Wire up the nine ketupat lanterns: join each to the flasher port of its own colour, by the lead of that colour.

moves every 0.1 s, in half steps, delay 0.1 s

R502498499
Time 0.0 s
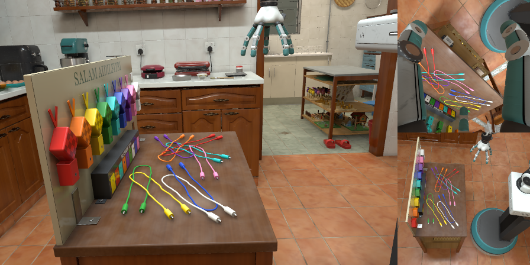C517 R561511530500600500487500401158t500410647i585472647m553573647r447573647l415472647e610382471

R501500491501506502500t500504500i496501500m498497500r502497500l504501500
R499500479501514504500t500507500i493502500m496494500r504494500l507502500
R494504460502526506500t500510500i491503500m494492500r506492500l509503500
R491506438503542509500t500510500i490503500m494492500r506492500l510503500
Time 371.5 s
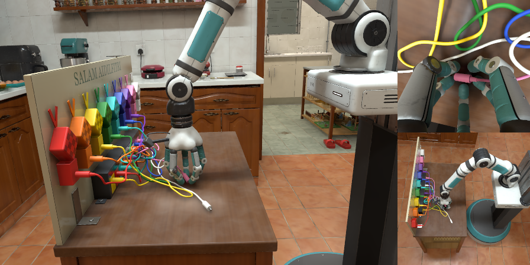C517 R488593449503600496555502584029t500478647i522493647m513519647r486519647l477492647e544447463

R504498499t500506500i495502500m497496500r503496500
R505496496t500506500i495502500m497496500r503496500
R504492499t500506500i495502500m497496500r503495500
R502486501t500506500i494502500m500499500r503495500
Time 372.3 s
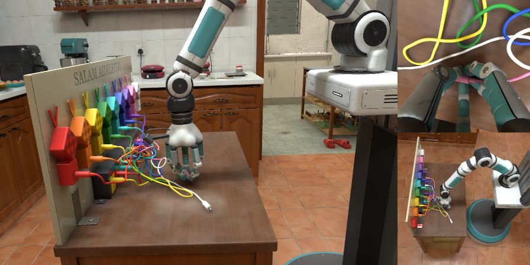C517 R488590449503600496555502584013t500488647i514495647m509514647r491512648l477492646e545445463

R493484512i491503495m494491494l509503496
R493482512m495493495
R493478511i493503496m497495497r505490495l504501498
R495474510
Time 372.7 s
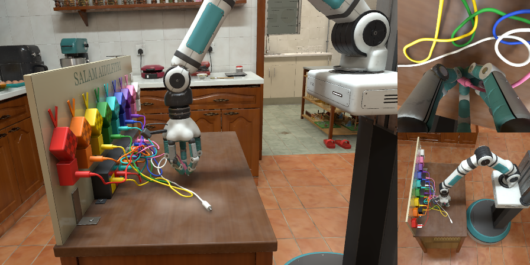C517 R486586451503600496555502584008t500489646i511496645m507510645r493512646l482494645e546443465

R499474509
R500484506
R501494502
Ri492502496r504489494
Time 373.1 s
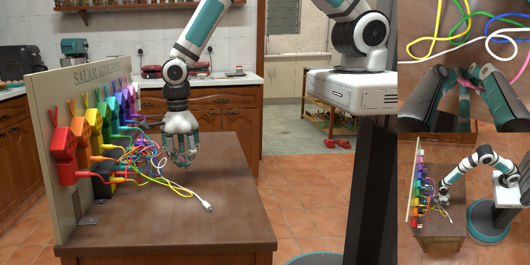C517 R485582453503600496555502584008t500489646i511497645m507510645r493512646l482494645e548441466

R502498501
R502496501501500502500t500511493i488504492m494492494r507485490l508503496
R503486503501498504500t500521485i475508481m486480483r516474477l522508486
R503474503500492506500t500531474i464512464m479470467r523465460l534512471
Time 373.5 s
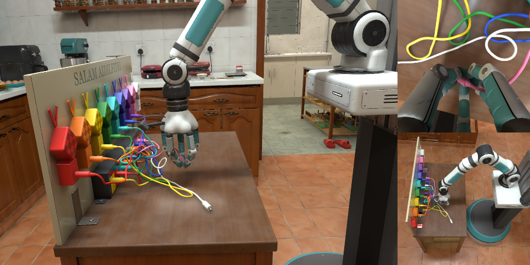C517 R485582452503600496555502584008t500489646i510497645m506510645r493511646l482494645e548441466

R502458508500474513500t500532473i463512462m479469465r524464457l535512469
R507448515502454520500i465511463m480470466l534512470
R507452523506436525500i465511464m480470467l533512471
R507462529510422526500
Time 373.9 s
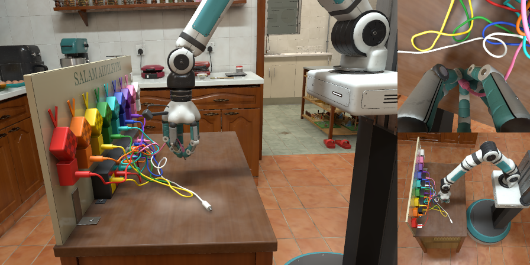C517 R486574454494600497537505593005t500491645i508498643m505508643r494511645l485494643e555434467

R506472534516418526500
R507478536518416526500
R505482536522416525500m481470468r522463457
R503484537525418526500
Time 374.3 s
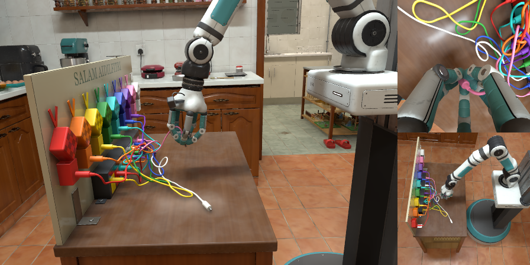C517 R486568461476597498478497597005t500491645i508498643m505508643r494511645l485494643e564427470

R502486533526426523500
R503488530527436521500
R501492529529436520500
R498492534534430521500
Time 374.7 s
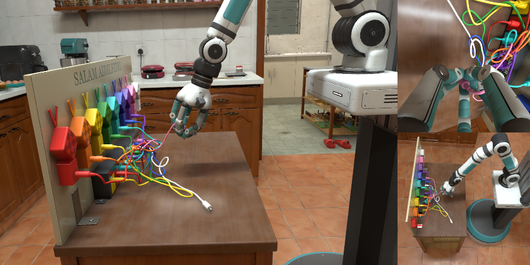C517 R486565467460592498432472568005t500491645i508498643m505508643r493511645l485494643e568423473

R498492534536430522500
R499492530534440521500i465511463m482470470l532513472
R498492528533448519500
R496494528535448519500
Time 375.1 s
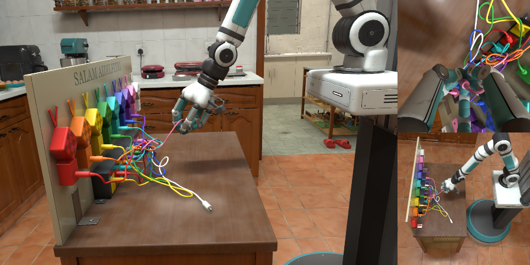C517 R485564474447585497416449520005t500491645i508498643m505508643r493511645l485494643e570422476

R495496531541442519500
R493496533549436523500
R492496536556434525500i465511462r522462456
R491496538558436524500
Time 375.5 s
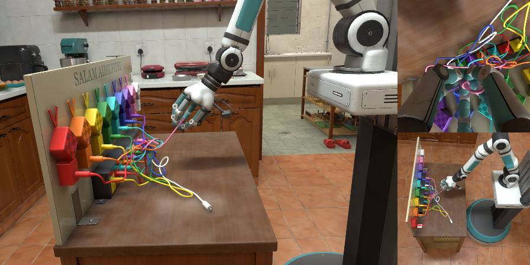C517 R483563480436577497428439467005t500491645i508498643m505508644r494511645l484495643e569423479

R489496541560440526500
R488498541563442527500
R482498545566444526500
R478500553569448527500
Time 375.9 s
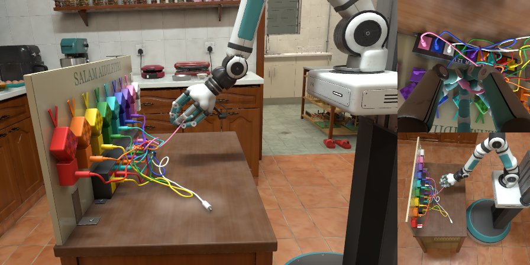C517 R480562488424565497466456417005t500491645i508498643m505508644r493511645l484495643e564426484

R476500559571452528500i465511463m479469462r524465459l535512467
R470500566569460529500
R464500574563470527500
R465500571548482521500
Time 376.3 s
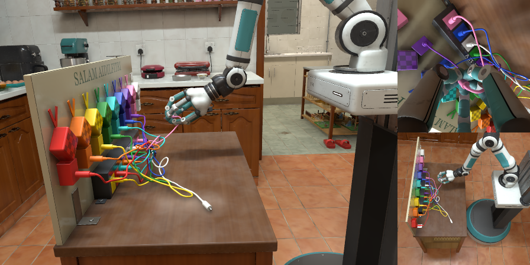C517 R473562501413549498504503400005t500491645i508498643m504508643r494511645l485494643e557433493

R473500556529492514500
R481498539515498508500
R489498526506502505500
R496498514
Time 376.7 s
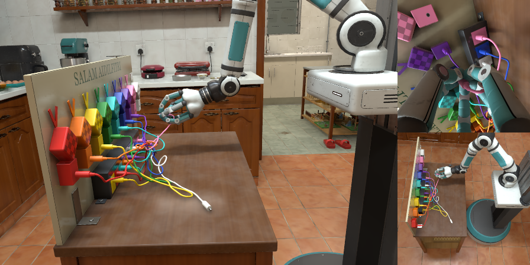C517 R466562513408539501511528405005t500491645i508498643m504508643r494511645l485494643e553440501

R500498506
hold
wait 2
R501498504
R499498509
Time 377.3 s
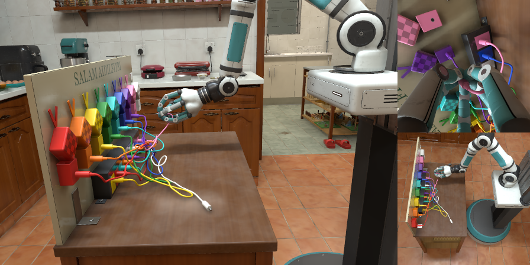C517 R465562515408539502510529405005t500491645i508498643m504508643r494511645l485494643e553441502

R498500513
R500500513
R500498513
R500496513
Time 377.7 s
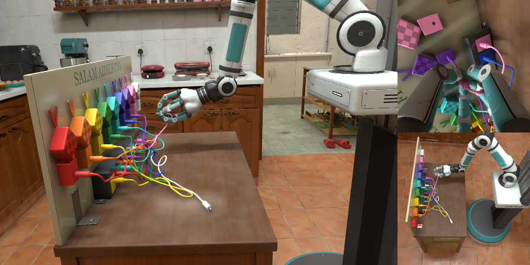C517 R465562517408539502510529405005t500491645i508498643m504508643r494511645l485494643e552441503

R498498513
R497498511
R497498511
R500496513
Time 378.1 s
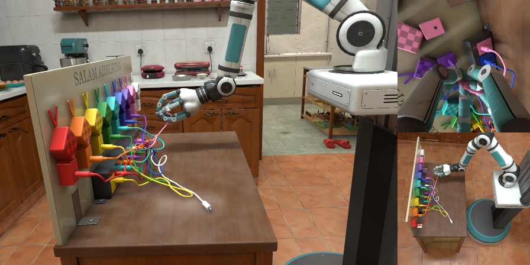C517 R464562519408539502510529405005t500491645i508498643m504508643r494511645l485494643e553442504

R500498513
R498498513
R498498513
R498498513
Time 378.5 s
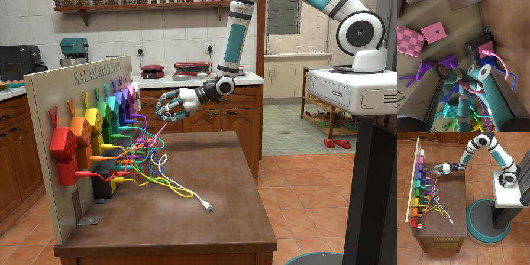C517 R463562521408539502510529405005t500491645i508498643m504508643r494511645l485494643e553442505

R499498511
R499498511
R498498513
R498498513
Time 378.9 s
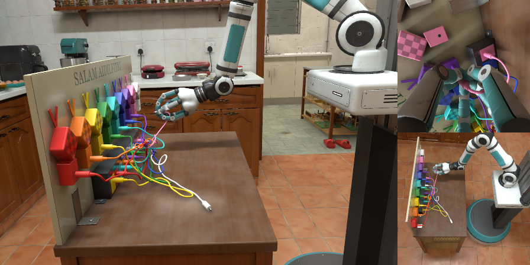C517 R462562524408539502510529405005t500491645i508498643m504508643r494511645l485494643e553443506

R498498513
R498498513501498498500
R497498511
R499496511500500500500
